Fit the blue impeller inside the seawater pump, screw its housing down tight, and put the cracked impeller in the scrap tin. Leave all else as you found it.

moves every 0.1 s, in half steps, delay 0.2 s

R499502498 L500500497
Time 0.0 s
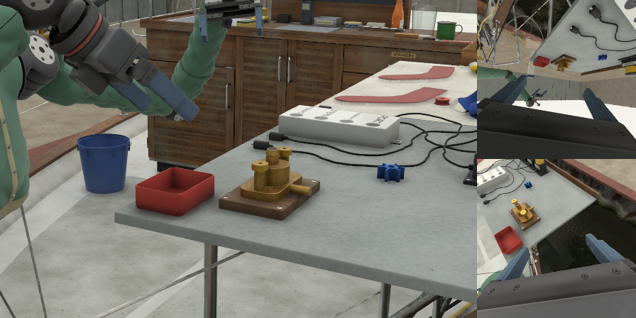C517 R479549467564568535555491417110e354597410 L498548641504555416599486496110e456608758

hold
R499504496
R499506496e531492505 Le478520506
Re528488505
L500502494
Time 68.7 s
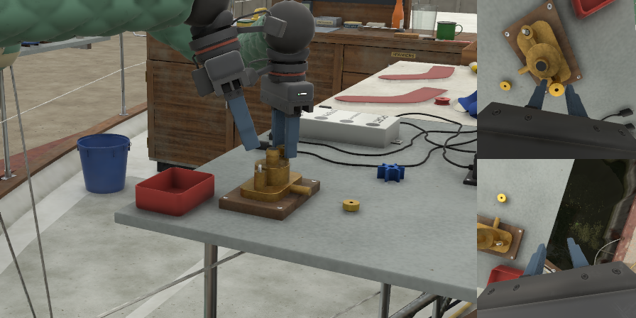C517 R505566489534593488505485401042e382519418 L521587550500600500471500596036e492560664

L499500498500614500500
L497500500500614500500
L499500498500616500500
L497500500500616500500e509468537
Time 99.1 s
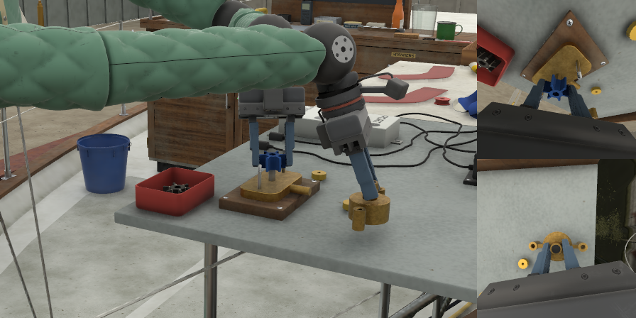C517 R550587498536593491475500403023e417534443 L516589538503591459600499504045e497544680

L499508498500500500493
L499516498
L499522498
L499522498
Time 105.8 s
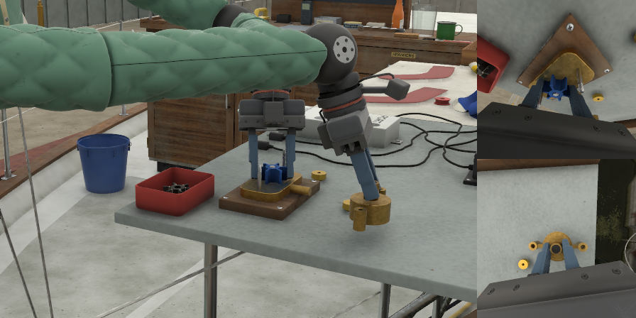C517 R551587498536593491475500403023e416534442 L516594538502592460600499504049e497546680

L496498498500500500513
hold
hold
L497502500
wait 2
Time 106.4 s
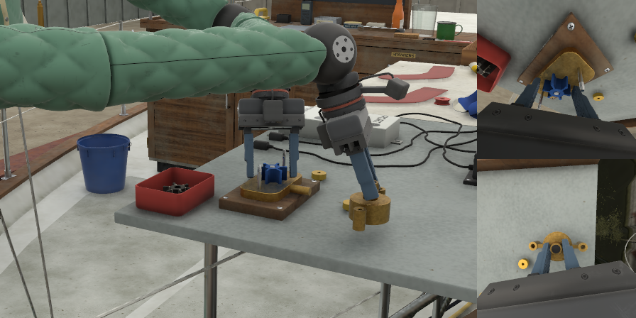C517 R551587498536593491475500403023e416534442 L515594538502592460600499504062e497546680

hold
hold
hold
L496498498
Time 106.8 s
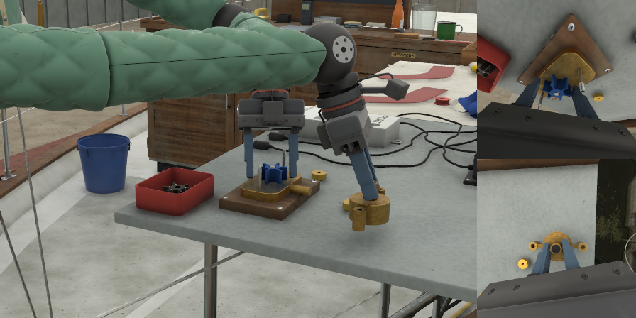C517 R551587498536593491475500403023e417534443 L515594538502592460600500504062e497546680

L493498498
hold
hold
hold
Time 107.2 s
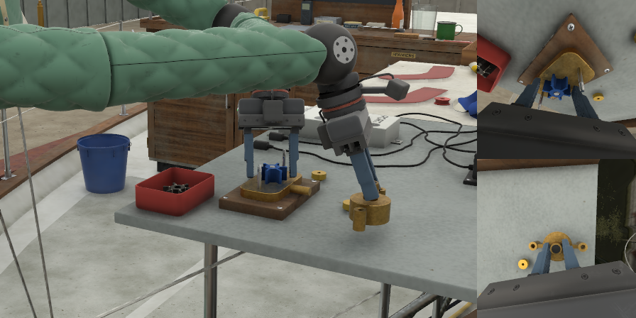C517 R551587498536593491475500403023e416534442 L515594538502592460600500504062e497546680

R499472498 L499472498
R496442501 L500438500
R482416519 L504406507503494500500
R462418539 L506398522504484502482
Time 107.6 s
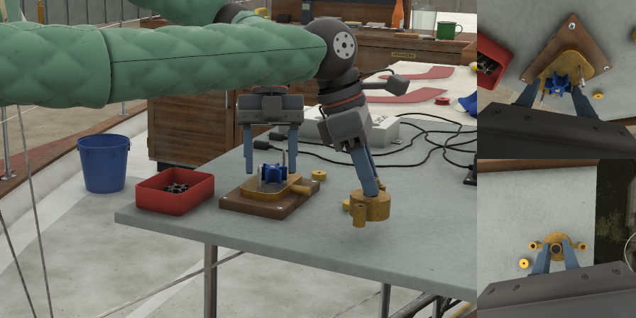C517 R551583498536593491475500403023e417534442 L515590538502592460600500504062e497545680

R442436561 L518414556507464502500
R425466582 L531446593510442502500
R416490595 L542468617510428502500
R417498597 L546482622508424501500
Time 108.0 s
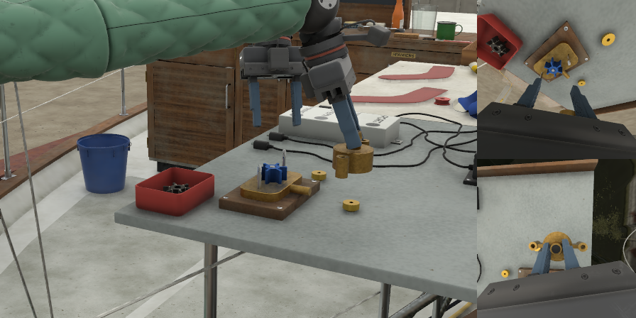C517 R542569508536593491475500403023e416528440 L519572547508593464597500523047e500536683

R420504594 L546490619504426499500
R422504590 L542490612502430496500e463482610
R431506576e537512536 L535490594500440494500
R444510560e539510538 L525490571500454494500
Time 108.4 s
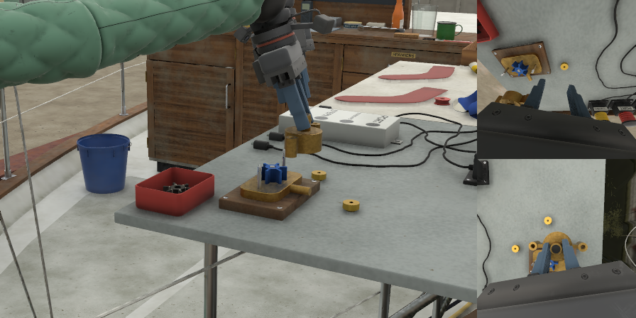C517 R526568527536593490475500403023e415531440 L528567572524594477572499569044e497533700

R467520535e536510535 L512496538500476497500
R483530515 L501500510
R494522500
hold
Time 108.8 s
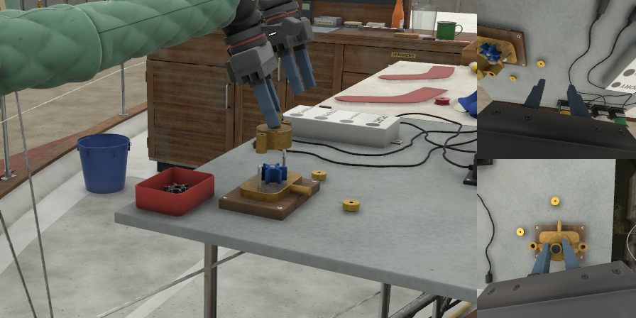C517 R517571538536593491475500403023e416534442 L533566585532593484550497586044e493530710

hold
hold
R497506500
R499516498
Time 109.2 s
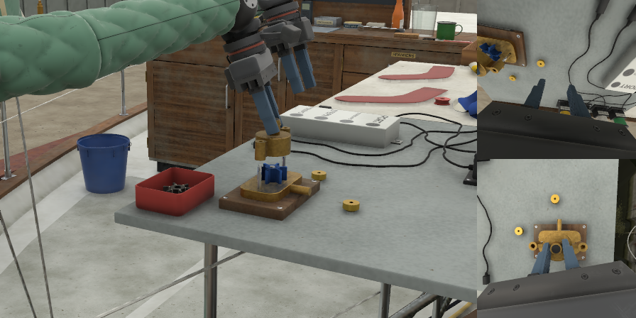C517 R517574539536593491475500403023e416535442 L533565585532593484551497586044e493530711

R499520498
R497518500
R497510500
hold
